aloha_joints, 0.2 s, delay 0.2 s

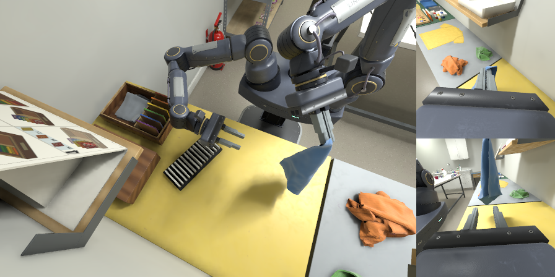R joints 63 83 87 97 -21 62 -78, 464 -113 193, -4 99 -11, 100 4 0, 34. L joints -84 37 -51 88 -47 77 94, 466 76 392, 57 63 -53, 74 -67 0, 2. Torso joints 470. Base. Camera 740 -70 801, -36 -21 -91, -43 90 -4
[-1.471, 0.645, -0.889, 1.531, -0.827, 1.352, 1.640, 0.02, 1.108, 1.442, 1.524, 1.685, -0.367, 1.074, -1.362, 0.31, 0.470, 0.000, 0.000, 0.000]

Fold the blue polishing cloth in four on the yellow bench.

[-1.471, 0.644, -0.889, 1.532, -0.827, 1.351, 1.640, 0.00, 1.108, 1.442, 1.524, 1.686, -0.367, 1.074, -1.362, 0.31, 0.470, 0.000, 0.000, 0.000]
